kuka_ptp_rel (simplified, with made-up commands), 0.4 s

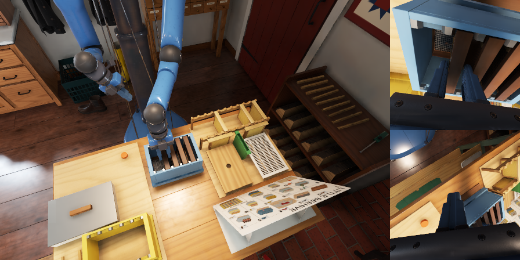R joints 0 -16 139 31 -111 29, 331 -110 245, 13 48 -87, 22 84 50, 0. L joints -28 31 65 -7 -81 26, 614 -37 142, 27 -1 -96, 4 100 0, 27. Torso joints 774. Base. Camera 1011 -79 921, -51 23 -83, 36 93 4

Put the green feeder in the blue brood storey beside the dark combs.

R: PTP_REL {A1 -0.19, A2 0.08, A3 -0.04, A4 -0.08, A5 0.02, A6 0.17}
R: GRIP(0.2)
L: PTP_REL {A1 3.01, A2 -1.48, A3 8.38, A4 0.84, A5 -6.55, A6 -3.71}
